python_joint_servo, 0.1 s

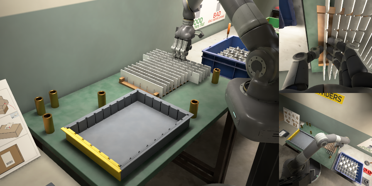R joints 59 49 -22 78 5 74 -160, 284 -592 923, 8 11 -99, 61 78 14, 9, tips 0 -18 175, 30 14 178, 0 14 178, -30 14 178. Torso joints 768. Base. Camera 433 822 1501, 5 -86 -51, -100 -7 2
arm.servo_j([1.022, 0.848, -0.377, 1.366, 0.082, 1.287, -2.785])
arm.gripper.move(0.009)
arm.move_thumb(0.000, -0.018, 0.175)
arm.move_index(0.030, 0.014, 0.178)
arm.move_middle(0.000, 0.014, 0.178)
arm.move_ring(-0.030, 0.014, 0.178)
torso.move(0.768)
base.move(0.000, 0.000, 0.000)

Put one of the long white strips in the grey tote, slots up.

arm.servo_j([1.021, 0.849, -0.375, 1.368, 0.085, 1.281, -2.783])
arm.gripper.move(0.001)
arm.move_thumb(0.000, -0.014, 0.176)
arm.move_index(0.030, 0.009, 0.178)
arm.move_middle(0.000, 0.009, 0.178)
arm.move_ring(-0.030, 0.009, 0.178)
